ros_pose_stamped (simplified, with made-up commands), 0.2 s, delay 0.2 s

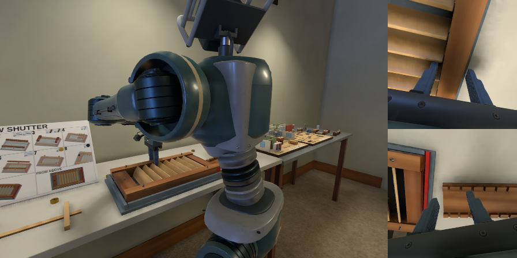R 328 -374 162, 0 0 -100, 10 -100 0, 49. L 454 -82 62, 0 0 -100, 95 -30 0, 50. Base. Camera -225 480 388, 59 -78 -19, -80 -60 0
right_pose: {position: {x: 0.3283, y: -0.3735, z: 0.1619}, orientation: {x: 0.999, y: 0.050, z: 0.001, w: 0.002}}
right_gripper: {position: 0.0492}
left_pose: {position: {x: 0.4538, y: -0.0825, z: 0.0621}, orientation: {x: -0.806, y: -0.592, z: 0.001, w: 0.001}}
left_gripper: {position: 0.0500}
base: {forward: 0.0000, left: 0.0000, turn_left: 0.000}

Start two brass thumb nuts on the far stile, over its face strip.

right_pose: {position: {x: 0.3295, y: -0.3739, z: 0.1614}, orientation: {x: 0.999, y: 0.050, z: 0.001, w: 0.002}}
right_gripper: {position: 0.0412}
left_pose: {position: {x: 0.4537, y: -0.0824, z: 0.0643}, orientation: {x: -0.806, y: -0.592, z: 0.001, w: 0.001}}
left_gripper: {position: 0.0501}
base: {forward: -0.0001, left: -0.0001, turn_left: 0.000}
